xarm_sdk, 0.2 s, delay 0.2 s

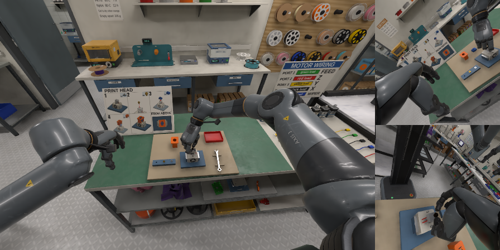R 574 -137 103, 0 -1 -100, -62 79 -1, 7, tips 17 29 108, 25 60 109, 6 45 65, -13 42 58. L 483 159 262, 0 0 -100, -99 15 0, 69, tips 17 -4 124, 27 -89 125, 6 -90 125, -13 -40 66. Camera 133 -17 666, 73 -17 -66, -22 -98 0
right.set_servo_cartesian([574.4, -137.1, 103.1, -179.6, -0.3, -141.9])
right.set_gripper_position(60)
right.move_thumb(16.7, 29.2, 107.9)
right.move_index(25.1, 59.9, 109.2)
right.move_middle(5.6, 45.0, 65.2)
right.move_ring(-13.5, 42.2, 57.5)
left.set_servo_cartesian([482.8, 158.9, 262.4, -179.9, 0.0, -98.8])
left.set_gripper_position(607)
left.move_thumb(17.2, -4.3, 123.8)
left.move_index(27.4, -89.0, 124.9)
left.move_middle(5.6, -89.6, 125.0)
left.move_ring(-13.1, -39.9, 66.5)

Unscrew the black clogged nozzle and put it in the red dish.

right.set_servo_cartesian([576.3, -139.9, 103.5, -179.9, 0.2, -191.6])
right.set_gripper_position(77)
right.move_thumb(17.7, 29.1, 107.9)
right.move_index(25.7, 64.0, 109.3)
right.move_middle(5.6, 43.9, 73.5)
right.move_ring(-13.3, 40.5, 66.2)
left.set_servo_cartesian([482.3, 157.7, 262.7, -179.9, 0.1, -98.9])
left.move_thumb(17.2, -3.5, 123.8)
left.move_index(27.7, -88.8, 124.9)
left.move_middle(5.6, -89.9, 125.0)
left.move_ring(-13.2, -40.3, 66.2)
